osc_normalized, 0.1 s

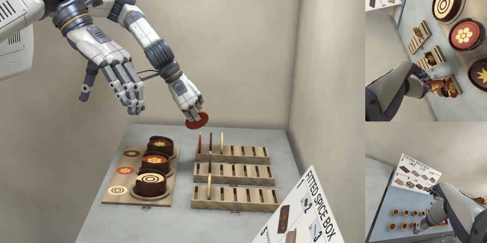R 586 -215 1217, 0 0 -100, 100 0 0, 96, tips 15 -12 123, 21 106 124, 4 106 125, -13 107 122, -28 104 102. L 456 444 970, 14 66 -74, -70 60 39, 2, tips 15 -38 124, 25 -54 126, 6 -56 125, -10 -43 56, -22 -41 51. Base. Camera 1105 -1005 1511, -40 85 -33, 90 44 2

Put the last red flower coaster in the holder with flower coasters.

[0.000, 0.000, 0.000, 0.000, 0.000, 0.000, -1.00, 0.000, 0.000, 0.000, 0.000, 0.000, 0.000, 0.000, 0.000, 0.000, 0.000, 0.000, 0.000, 0.000, 0.000, 0.000, -0.071, -0.095, -0.011, 0.134, 0.064, -0.245, 1.00, 0.000, 0.000, 0.000, 0.000, 0.000, 0.000, 0.000, 0.000, 0.000, 0.000, 0.000, 0.000, 0.000, 0.000, 0.000, 0.000, 0.000, 0.000]
